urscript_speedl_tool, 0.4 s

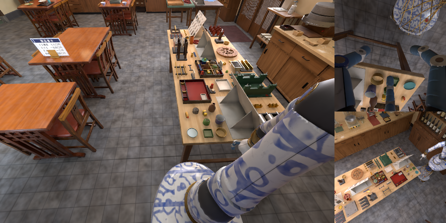R 374 670 244, 0 100 -1, -98 1 22, 89, tips 0 -52 147, 46 26 147, -46 26 147. Base. Camera 825, 0 77 63, 100 0 0

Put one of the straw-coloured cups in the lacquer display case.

speedl(in_tool([0.000, 0.000, 0.000, 0.00, 0.00, 0.00]), a=5)
rq_move(94)
set_thumb([0.000, 0.000, 0.000])
set_index([0.000, 0.000, 0.000])
set_middle([0.000, 0.000, 0.000])
set_base([0.003, -0.123, 0.004])
